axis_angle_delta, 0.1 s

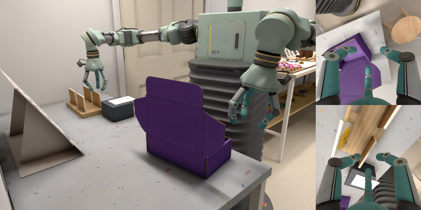R 403 -531 122, 0 0 -100, -97 26 0, 43, tips 0 -29 147, 26 15 147, -26 15 146. L 493 237 163, 7 -18 -98, 4 98 -17, 64, tips 0 40 147, 35 -20 147, -35 -20 147. Base. Camera 1099 415 416, -74 -59 -33, -62 79 -3

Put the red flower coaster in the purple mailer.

right position: 0.2 -0.4 -2.2; rotation: -0.17 -0.98 0.06 0.1; gripper: 3.5; thumb: 0.0 0.5 0.0; index: -0.4 -0.3 0.0; middle: 0.3 -0.1 0.0
left position: 0.0 0.0 0.0; rotation: -0.89 0.45 -0.02 0.1; gripper: 6.4; thumb: 0.0 0.0 0.0; index: 0.0 0.0 0.0; middle: -0.1 0.0 0.0
base: 0.0 0.0 0.0
